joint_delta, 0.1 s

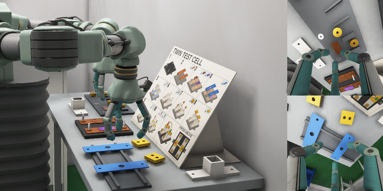R joints 121 74 -121 124 -116 102 -75, 368 -381 99, -1 0 -100, 0 -100 0, 72, tips 0 -44 147, 38 22 146, -38 22 146. L joints 80 32 -80 113 -138 121 37, 445 117 61, 0 0 -100, 100 -1 0, 34, tips 0 25 147, 22 -12 147, -22 -12 147. Torso joints 339. Base. Camera 10 -1537 535, 32 91 -27, 95 -32 4

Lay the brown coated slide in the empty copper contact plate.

R500500500500500500500501t500501500i501500500m500500500 L471501491499481475508501t500500500i500500500m500500500 B500500500
